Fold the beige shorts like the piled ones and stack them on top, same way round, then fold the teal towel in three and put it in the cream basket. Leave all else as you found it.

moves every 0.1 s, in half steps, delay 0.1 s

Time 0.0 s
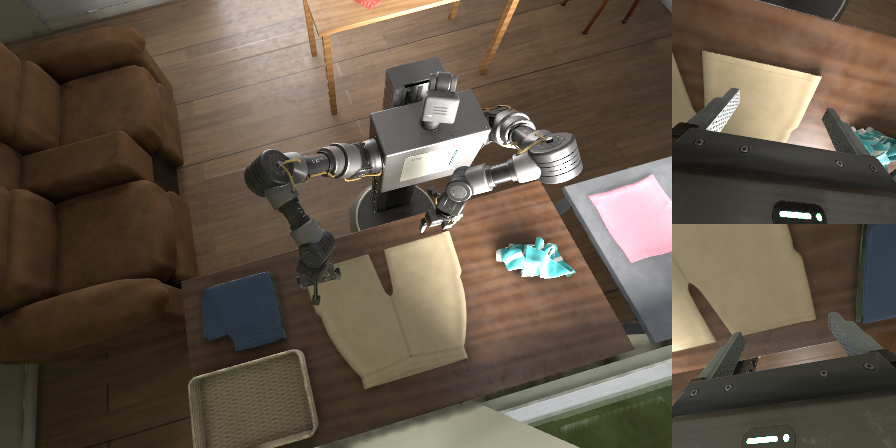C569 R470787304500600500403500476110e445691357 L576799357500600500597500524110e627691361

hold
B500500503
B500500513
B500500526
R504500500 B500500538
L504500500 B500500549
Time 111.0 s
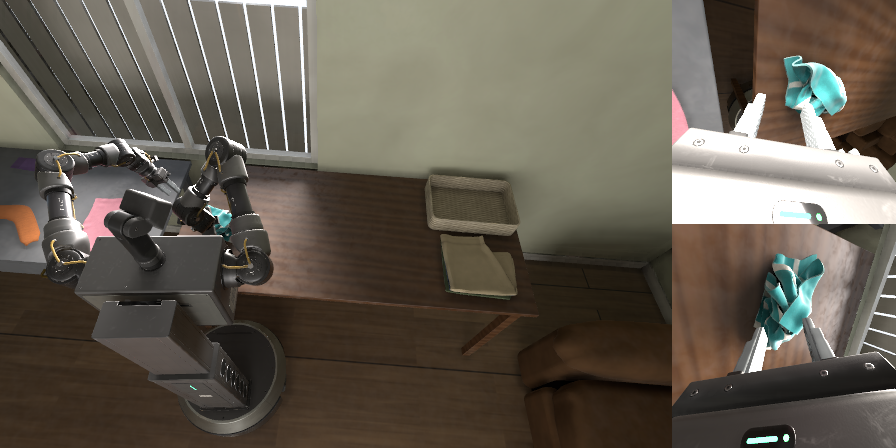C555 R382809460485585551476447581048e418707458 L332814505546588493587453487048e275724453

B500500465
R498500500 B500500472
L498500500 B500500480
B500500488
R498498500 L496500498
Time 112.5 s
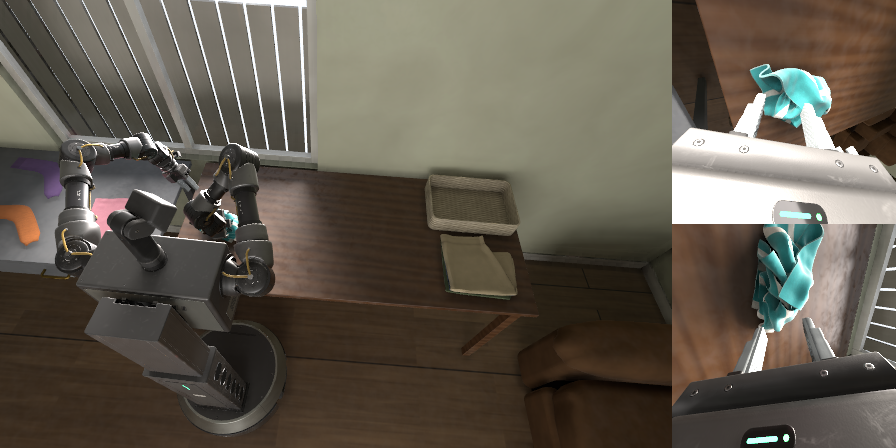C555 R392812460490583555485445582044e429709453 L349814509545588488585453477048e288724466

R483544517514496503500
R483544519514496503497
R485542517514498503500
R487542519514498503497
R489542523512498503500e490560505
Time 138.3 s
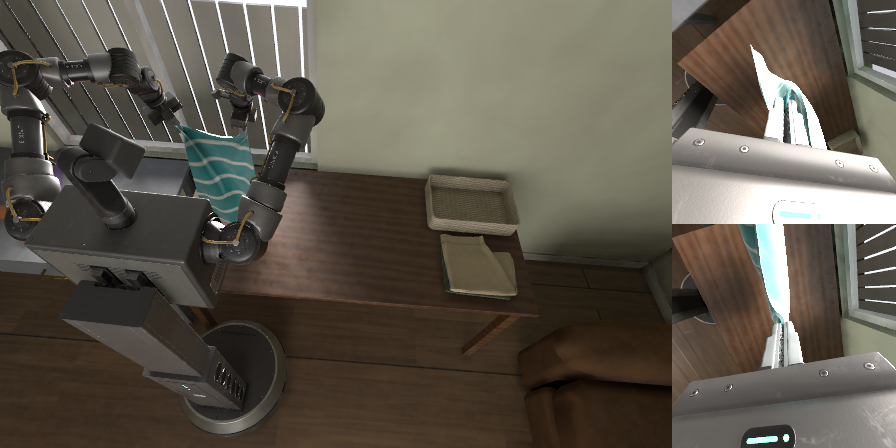C555 R425714493484597516511486598002e482641441 L367718499518598512577478560004e301642458

R499492510 L499490510510540507500
R501492512502500500500 L501492512510540507500
R503490514 L501492514510538505500
R503490514502500500500 L501492514510538505500
R501492514 L499492516510540507500
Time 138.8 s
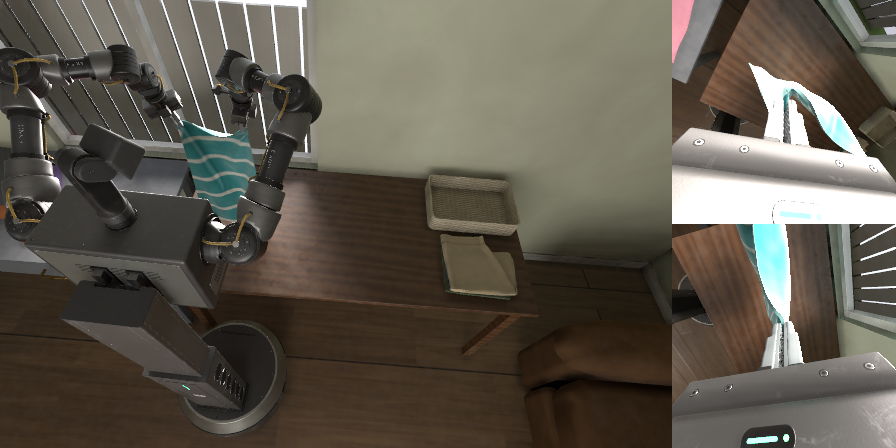C555 R425712496484597517511485598002e480640440 L367716502518597514593478531004e303640457

R501492516502500498500 L499492516510540507500
R501494516 L501492514510538507500
R501494516502502500500 L501492516510538507500
R503494516502502500500 L501492516510540507500
R505494516504500500500 L501494516508540506500
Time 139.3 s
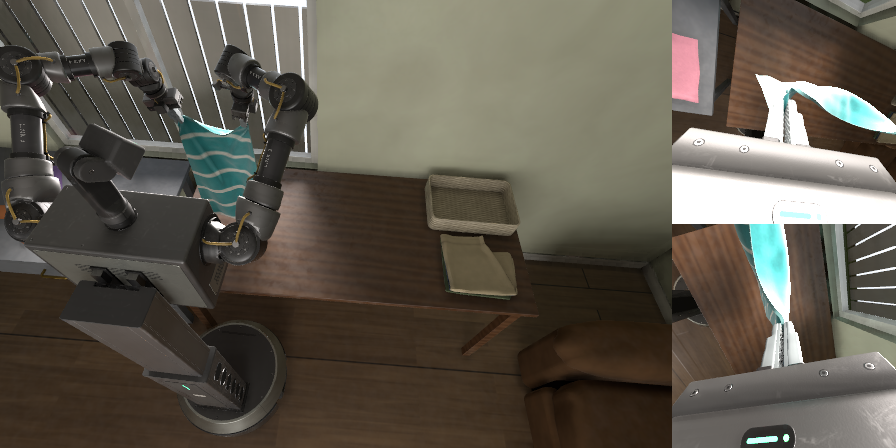C555 R426711500485597519511483598002e478640441 L367714506518597516598483495004e306638456

R503494516 L501496516508538504500e512488495
R501494516 L501496516510538505500e512488495
R501496516502502500500 L501494516510538507500
R501496516 L501496516510540507500
R503498516502500500500 L501496516510540507500
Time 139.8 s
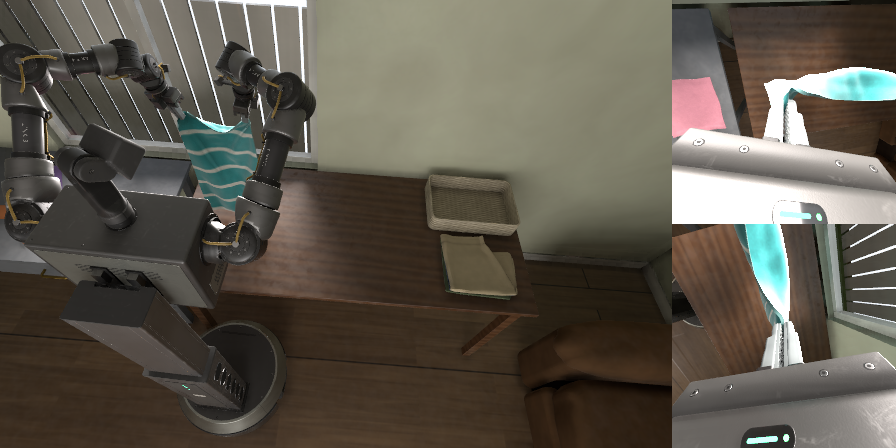C555 R426709505485597521511481597002e476640442 L368713511518597517590490457004e309635455

R503498516502500500500 L501498516512538507500
R503498516504500500500 L499498516512538507500
R503496516 L499498516510538507500
R503496514 L499496516510538507500
R503498514502500502500 L499496516512538507500
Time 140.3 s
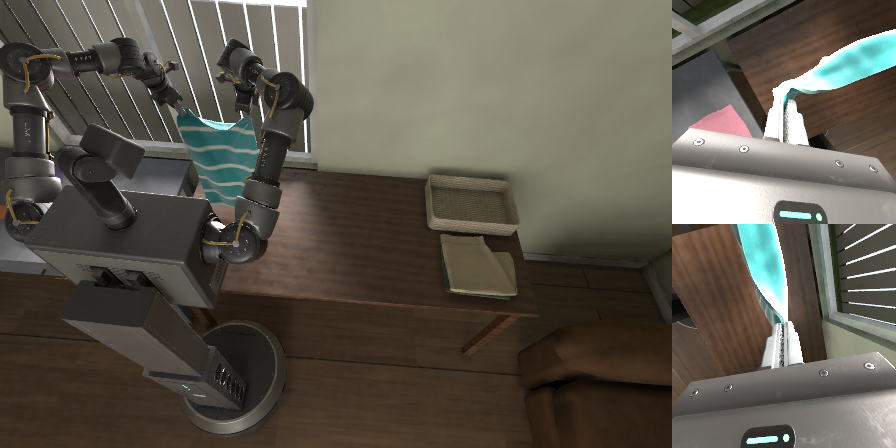C555 R427709509485596522511479597002e475640443 L368713515519596519573499431004e311634455

R503498516504500502500 L499498516512538509500e504506506
R503498516 L499498516512540509500
R503498516 L501498516510540509500
R503498516502500500500 L499498516510538507500e504508506
R503498516504500500500 L499498518510538507500e502510506
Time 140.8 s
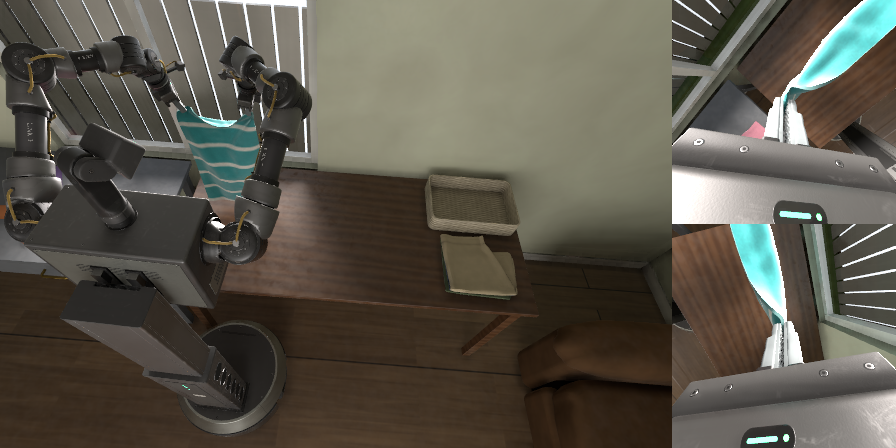C555 R428708514484596524511477597002e473641444 L368712519520596522541512410004e313635456

R503498516504502502500 L497498518510538507500e502506504
R505498516 L499498516512538509500e502508506
R507498516502500500500 L499498516512538509500e500510506
R505498516504500500500 L499498516510536507500
R503498514 L499498516508534506500
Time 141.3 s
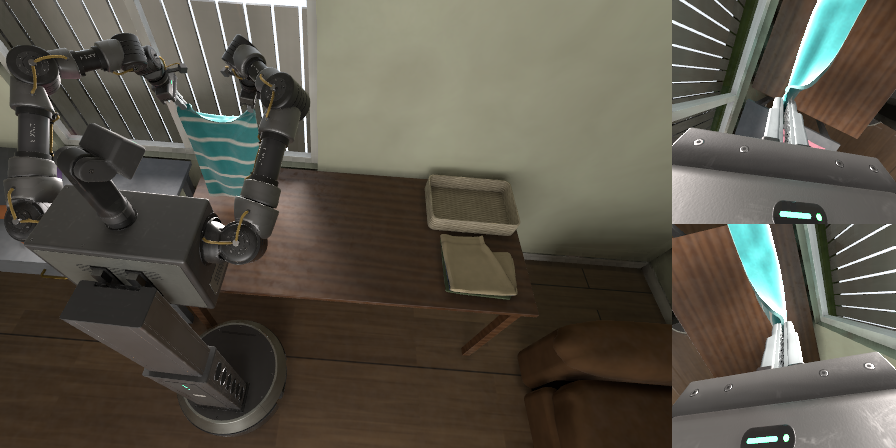C555 R429708518483595526511475596002e472642444 L367712524521595524511522403004e313637457

R501498510 L499500510508526504500e502508506
R502498508 L500500506506518502500e496510506
R500498504502500500500
L500498500
hold
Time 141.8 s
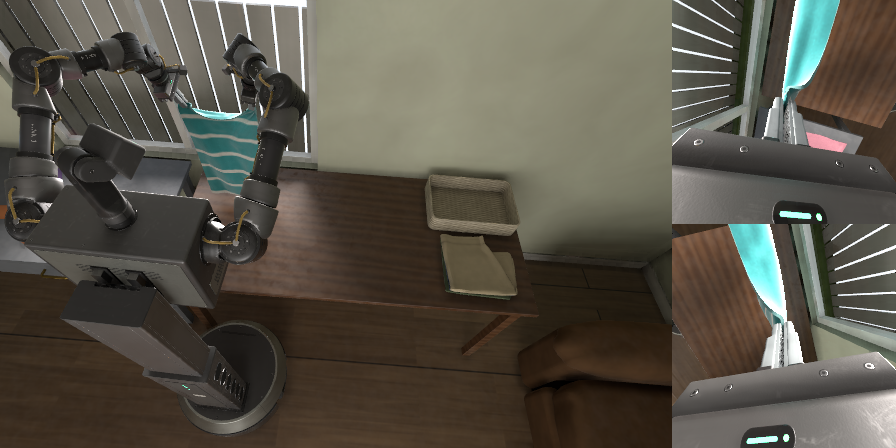C555 R430708520483594528512474596002e471643445 L367712526523594524494526404004e313639458

hold
hold
hold
R500500500
hold
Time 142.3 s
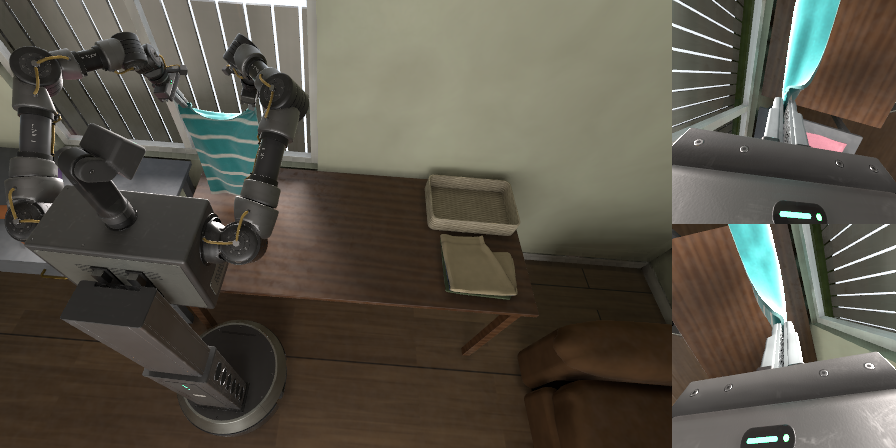C555 R430708520483594528512474596002e471643445 L367712526523594524494526404004e313639458

hold
hold
hold
hold
hold
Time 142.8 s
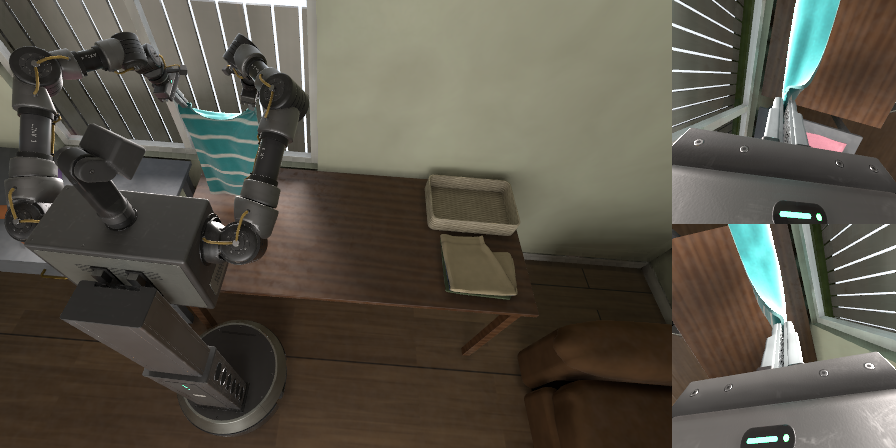C555 R430708520483594528512474596002e472643445 L367712526523594524494526404004e313639458

hold
hold
hold
hold
hold
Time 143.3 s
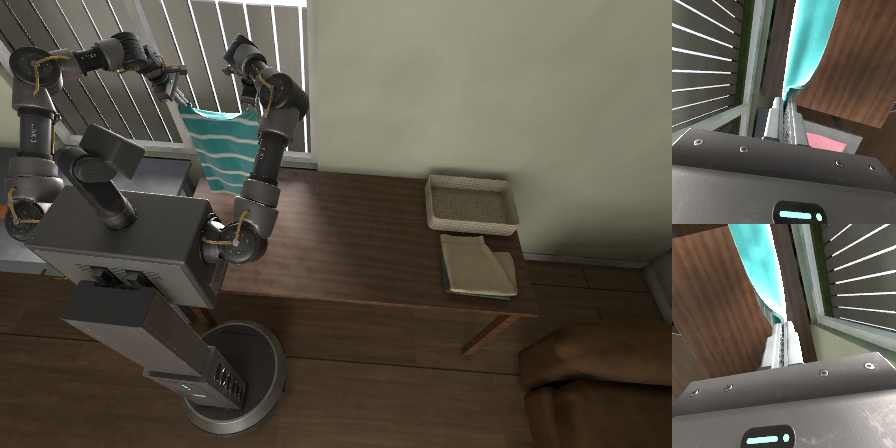C555 R430708520483594528512474596002e472643445 L367712526523594524494526404004e313639458

hold
hold
hold
hold
hold
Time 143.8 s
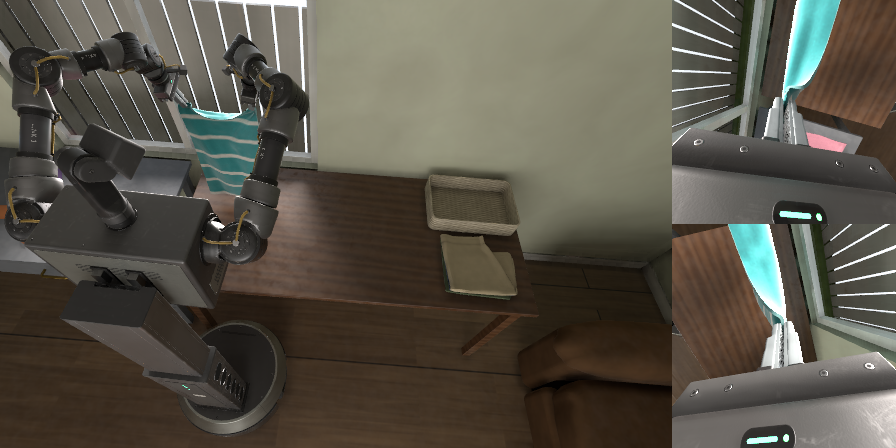C555 R430708520483594528512474596002e472643445 L367712526523594524494526404004e313639458

hold
hold
hold
hold
hold
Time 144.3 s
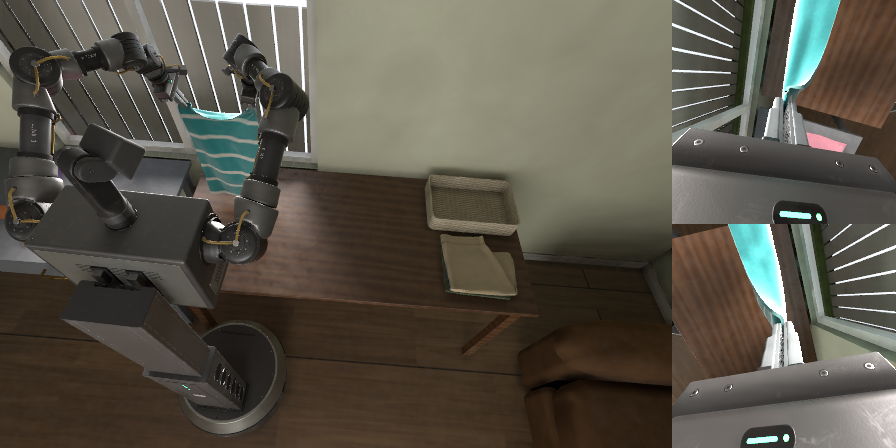C555 R430708520483594528512474596002e472643445 L367712526523594524494526404004e313639458

hold
hold
hold
R502506500500500502500 L498506500
R502516500 L496516502500502500500
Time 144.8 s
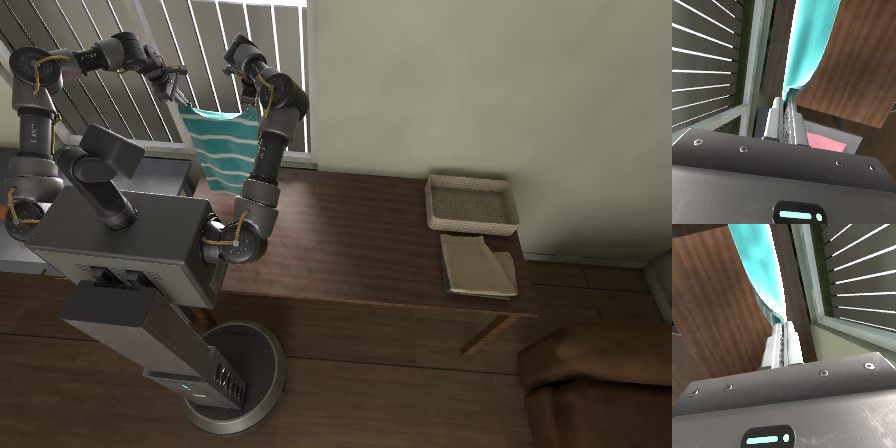C555 R430708520482594528512474596002e472643445 L367712526523594524494526404004e313639458

R504526500500500502500 L496526502
R506534500500500502500 L496532502
R506540498500500502500 L496538500500502498500
R502542492500500504500 L494542494
R501544478500500504500 L493542478500500496500
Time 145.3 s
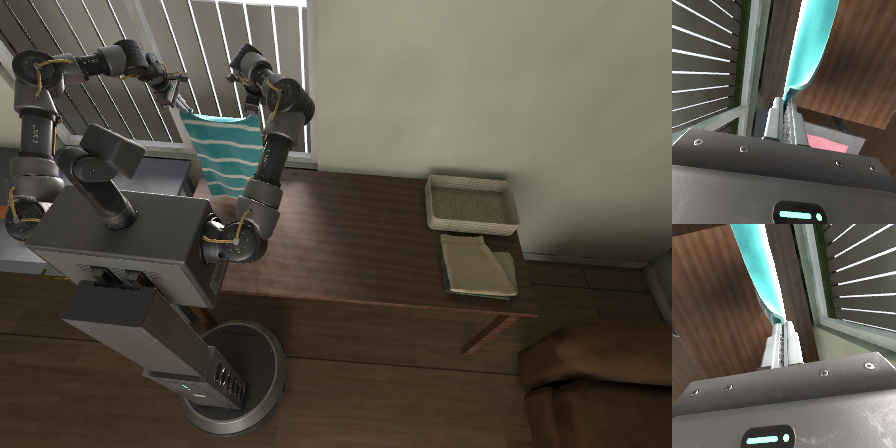C555 R431716520481594528512474596002e475647446 L366720526524594523493526404004e311642460

R498542460500500504500 L494542462500500496500
R497538452 L495538452
R497536452500500502500 L495538452498502498500
R496538454 L495538452
R496540454498498502500 L494538454
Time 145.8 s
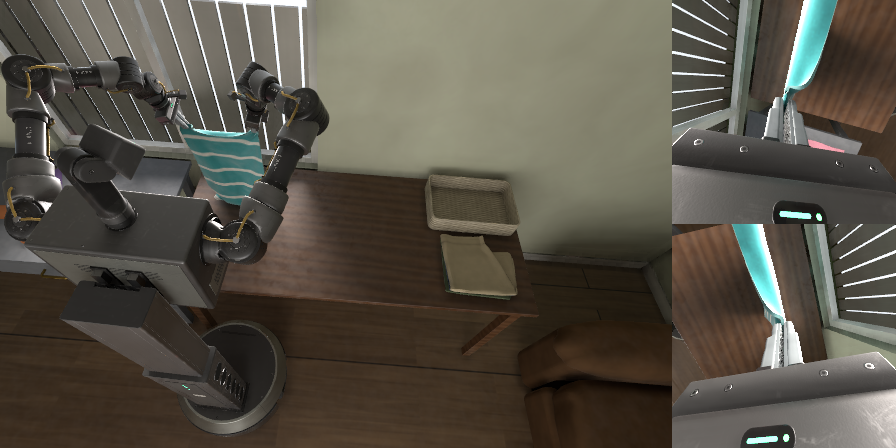C555 R430727510478594528513475596002e485653445 L365731516527594523494525403004e302646460

R496538456 L494538456498500498500
R496538454498500502500 L496538456
R496540454498500502500 L496540454496502500500
R496540456498500502500e518516497 L494540454
R496542456 L494542456
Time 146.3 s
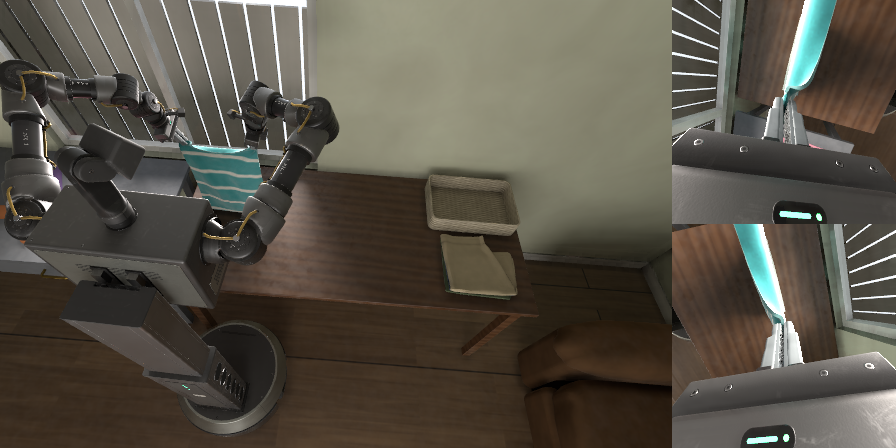C555 R429739497476594526512476596002e494659444 L364742503527594521493524403004e295651461

R496540456496500500500 L496542458498500500500
R496542458 L494544458496500500500
R496542460 L496542458
R496542458498500500500 L496542458496502500500
R496542456496500502500 L496542456
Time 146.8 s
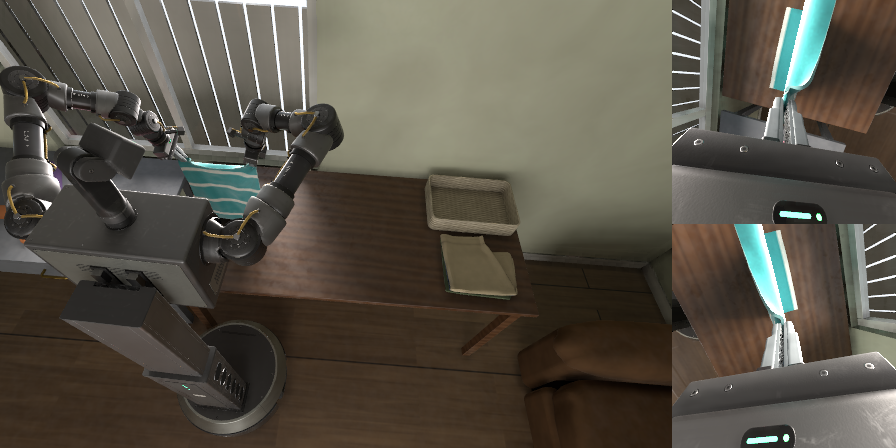C555 R428748487476594524512478597002e496664444 L363752493527594519494522403004e292656462

R496542456 L494542458
R498544458498500500500 L494542458498500502500
R498542458498500500500 L496542458
R496542458496498500500e500520504 L496544456496500502500
R496542458 L496542458e489546509
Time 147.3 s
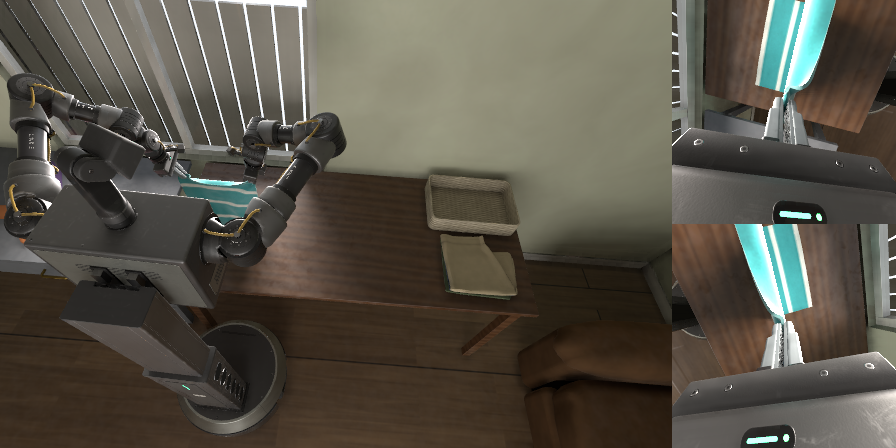C555 R427761475476595521512481597002e499672445 L361764481527595517493520402004e291664465

R494542458498500500500 L494542458498502500500e490544507
R496540460498500500500 L494540460498502500500e492536506
R496536464498500500500 L496536464
R498530470 L498530470498500500500
R499524476498500500500 L499524476
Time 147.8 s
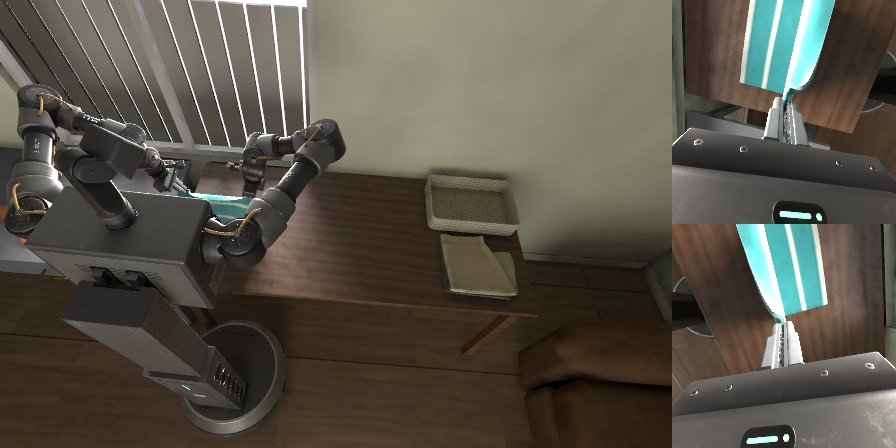C555 R426770466476595520511482598002e498678446 L360773472527595516493518402004e290672466

R499518482 L499518484498500500500
R499512486 L499512486
L498506492
R500502498
hold
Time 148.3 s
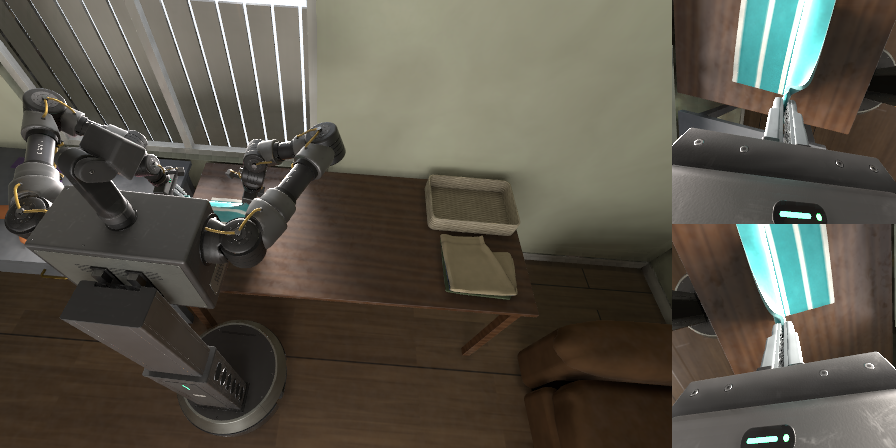C555 R426773463476595519511483598002e498681446 L360777469527595515493518402004e290676467

hold
hold
hold
hold
hold
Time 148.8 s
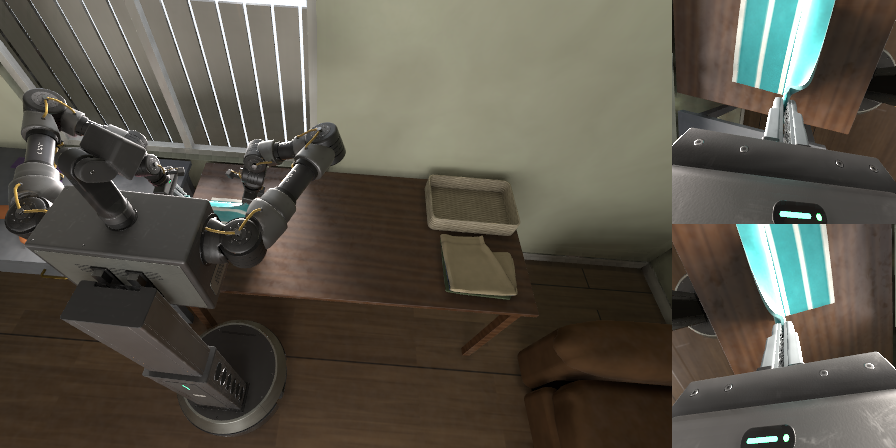C555 R426773463476595519511483598002e498681446 L360777469527595515493517402004e290676467

hold
hold
hold
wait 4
R500504494 L498504496
R499510490498500500500 L499510490498500502500
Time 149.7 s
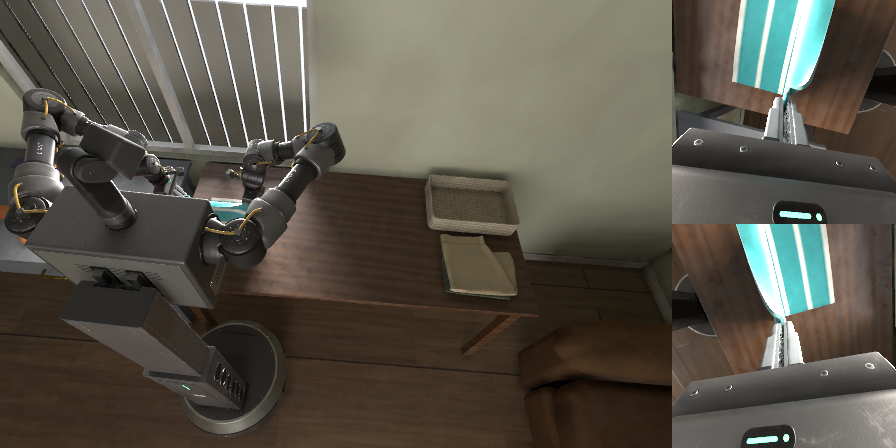C555 R426773463476595519511483598002e498681446 L360777469527595515493518402004e290677467

R499516484 L499516484
R499520480498500500500 L499520480496502500500
R499524474496500500500 L499524474496502500500
R498530468 L498530470496500500500
R496536464496500500500 L498536464496500502500
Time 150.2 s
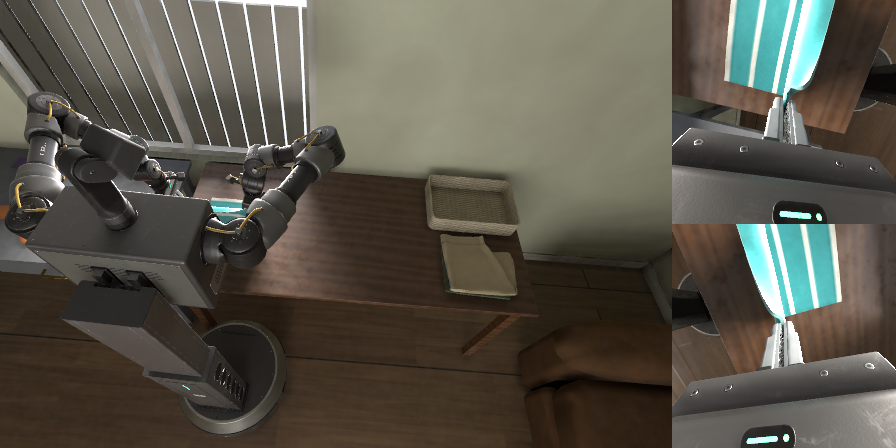C555 R425778458476595517511485598002e498685447 L360781465527595513492515401004e291680467

R496538462494500500500 L498538462496500502500
R498542460494500502500 L496540458494502502500e496554500
R498542460494500502500 L496542458494502500500e486560497
R496542458494500500500 L496542458494500500500
R494540456494498500500 L496542458494500500500
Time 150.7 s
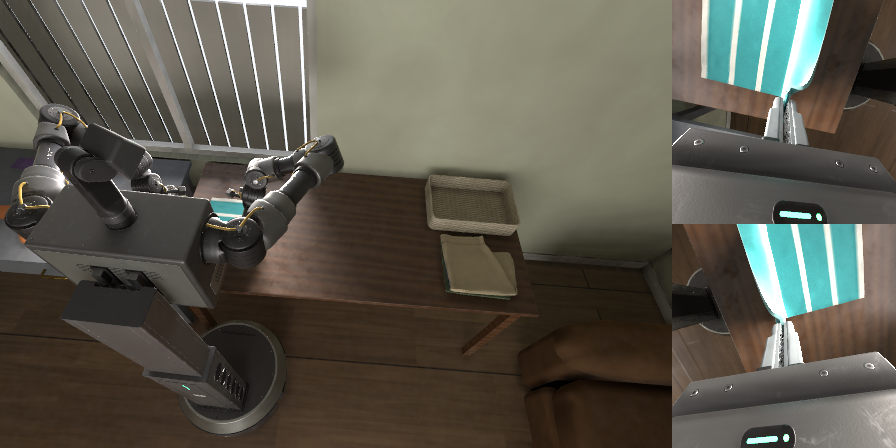C555 R425789448475596513511490599002e497696447 L359793454526596508492511401004e291695468

R496540456494498500500e494538500 L496540456494500500500
R496542456494500502500e494536498 L496540454492502502500
R496542460494500502500e496538496 L496540458492502502500
R498542466492500502500 L496542466492502502500
R499550472492498500500 L495550474492500500500e489556483
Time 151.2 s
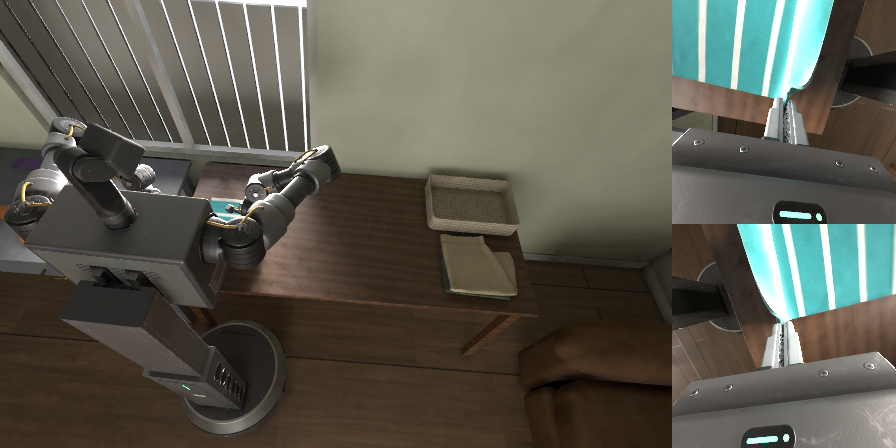C555 R423799438475596508510494599002e496704447 L358802444526597503491505401004e292703467

R499552482492500500500 L497552484492500500500e485560479
R500550496490504499500 L498550496492496502500e487554481
R499544510490508499500 L500542506490492503500e499534490
R503538524490510499500 L501536520488486503500e506518496
R504534534488512499500 L505530528488484503500
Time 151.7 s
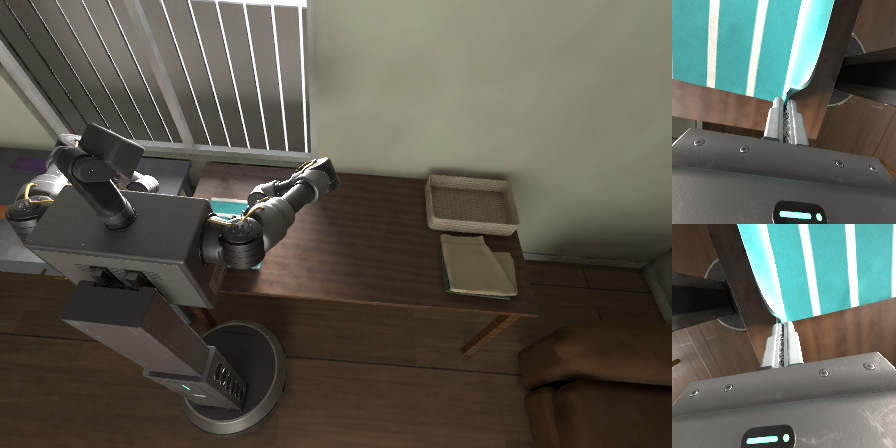C555 R423813435475597500513503599002e495715444 L358816441524597495495496400004e290717463

R504534538488514497500 L504530532490484503500
R504536536490516497500 L502532532492484506500
R502536534492518498500 L500534532492484506500
R504536536492518496500 L502534532492484506500
R504536536490518495500 L504534534494484504500
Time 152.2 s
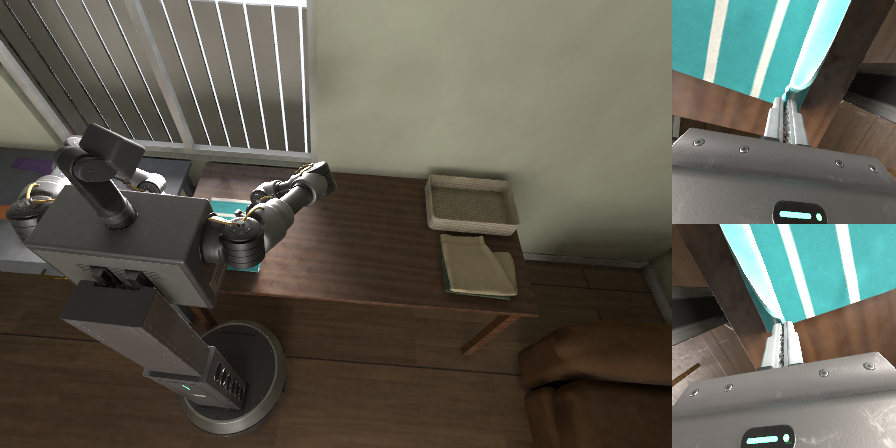C555 R424822445476597495527512596002e491720445 L358824450521597490510488401004e294721463

R504536536490518495500 L504534536494484506500
R504536536492516496500 L502534534494484506500
R502534536492516496500 L502532532494484506500
R502534534492518496500 L502532532494482506500
R504534536494518496500 L502532532494482506500
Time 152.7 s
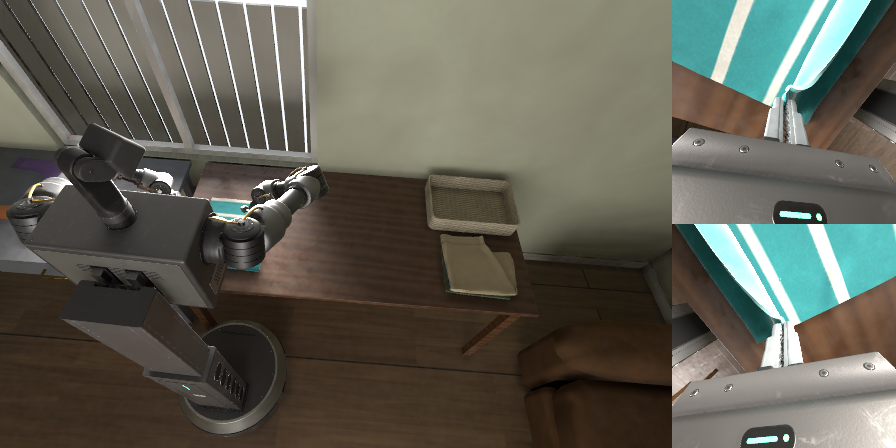C555 R425831453479597490540518590002e486724445 L359832458519597487523483404004e299725463

R504536534494518494500 L502534532494484508500
R504536534494516494500e460518506 L502532530494484508500
R502534530494514494500e460516506 L503532526496486506500
R503532524496512494500e464518502 L503530522500488506500
R501528518498508494500 L501526520502492506500
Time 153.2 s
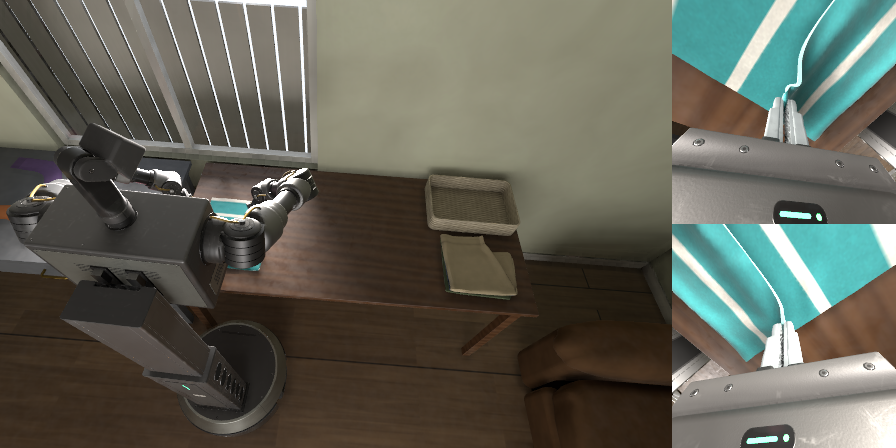C555 R426841463482597487555521581002e475731447 L360842466515598484538479410004e309731462

R501522516500506496500 L501520514500494504500
R501518512500506496500 L501516510500494504500
R502512508 L502510508
R500506504 L500506504
R500502502
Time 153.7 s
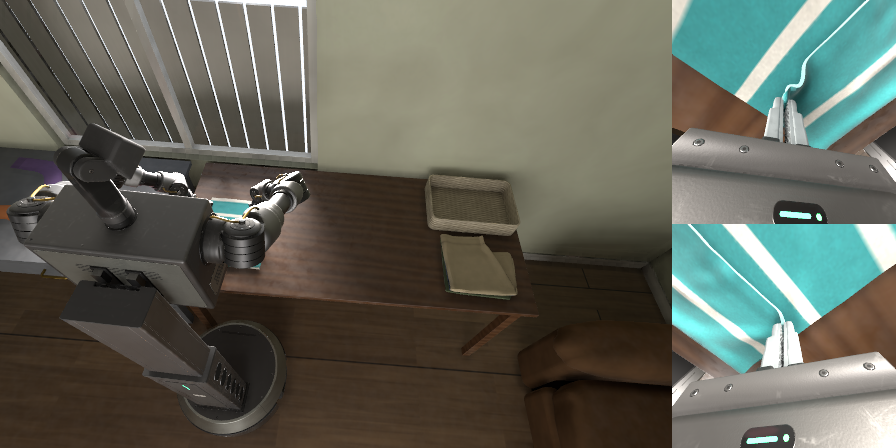C555 R426845466485598487559520578002e470733446 L360846469512598485543481412004e313733461

L500500498500498500500
hold
hold
R504500504502504496500 L502500504502498502500
R508500508504506494500 L504500508504496504500
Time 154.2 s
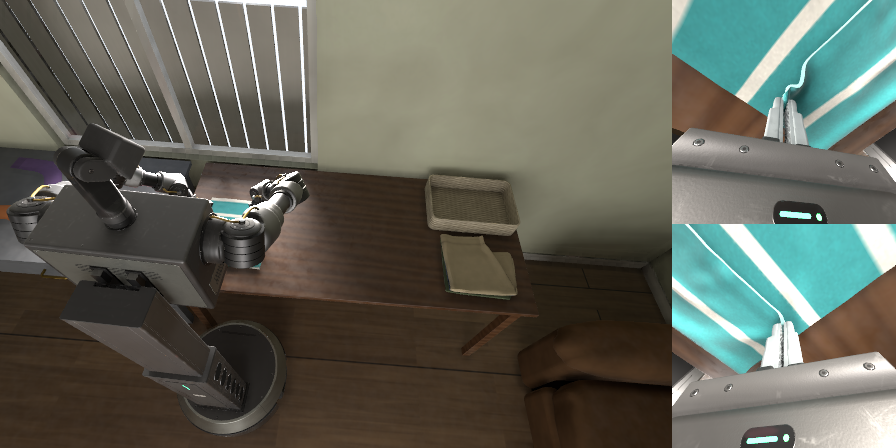C555 R426846466485598487559519578002e470733446 L360846469512598485544481412004e313734461

R508500508504506494500 L507500510506494506500
R508502508504504494514 L508502508506494504512
hold
R502500502 L500500502
hold
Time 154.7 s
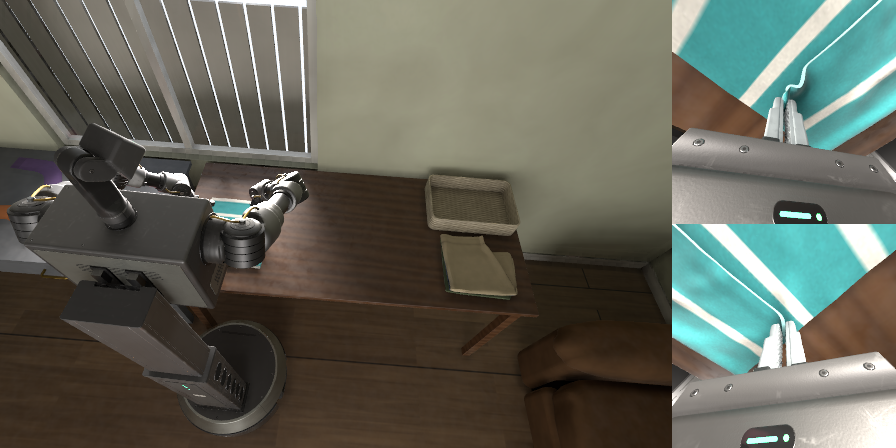C555 R428846468489599491563514577014e469733446 L362847471510599489547485413009e315734461

R500500500500500500516 L500500500500500502517
L500500500
hold
hold
hold
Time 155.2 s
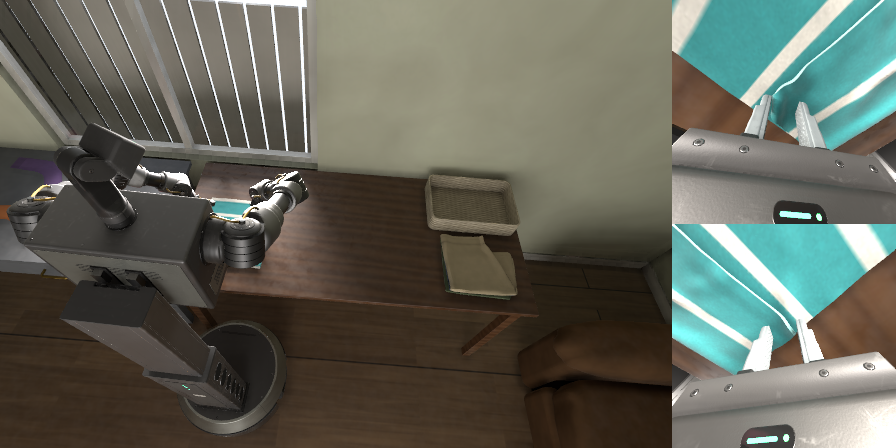C555 R428846468489599491563514577032e469733446 L362847471509599488548486413033e316734461

hold
hold
R504500502500502498500 L498500502502500500500
R508500506502502496500 L496500508504498502500
R511498511504504494500 L491498514506496504500
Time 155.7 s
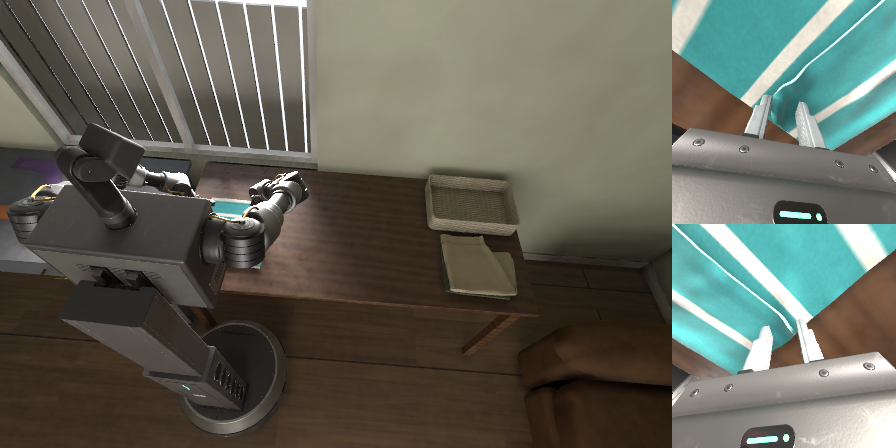C555 R428846468489599491563514576032e469733447 L361847472509599489548487413033e316734461

R513498515506504492500 L487498517506496506500
R519498519507506490500 L485496521508494508500
R521496523509506490500 L485492527510494509500
R521488523509506490500 L484486529510494509500
R517482523507504490503 L486480531510494509500
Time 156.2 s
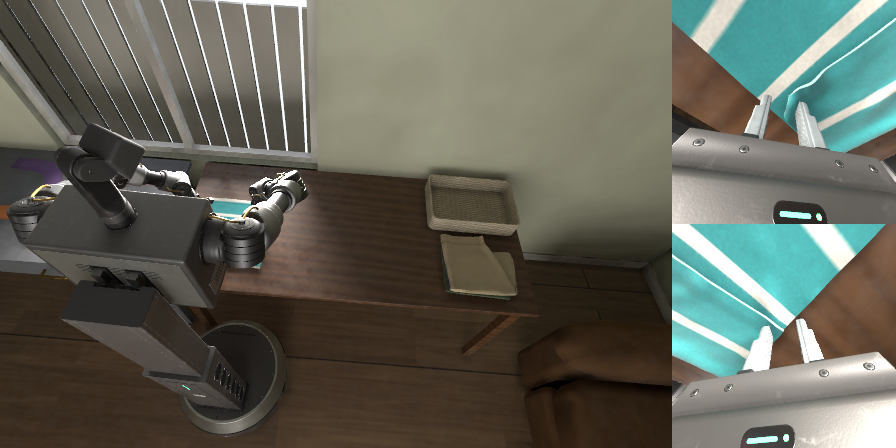C555 R432846472496600496567506574032e469733447 L358846476504600495552494415033e316733462

R511476523504504494500 L492474530
R505472520502504496504 L499470528502496502503
R503464520 L503464528
R501460520500504500500 L505460528500496500505
R503460520e503470514 L503460528
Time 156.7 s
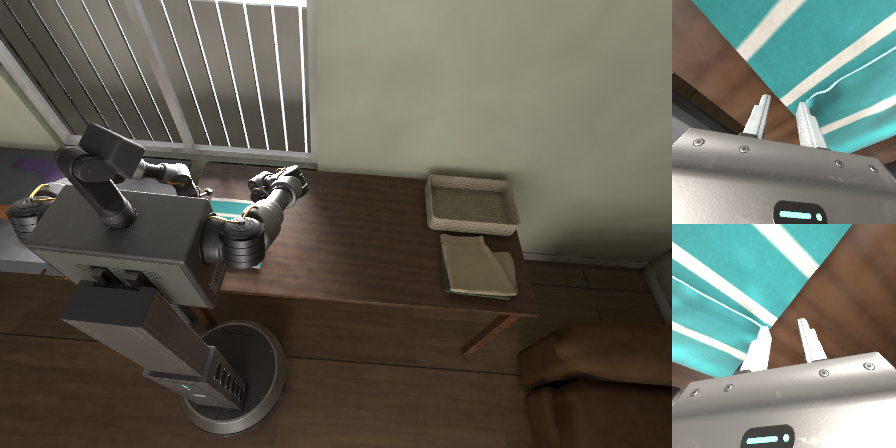C555 R435839478501600500570499572036e470728449 L357839484500600500555500417036e317728464

R503466522500504500505 L503466528502498500503
R499472526504502500500 L504472530506498500500
R496476530508500498500 L506476532508498498500
R496482532510500499500 L506482530510500499500
R495486528510500499500 L507486528510500499500
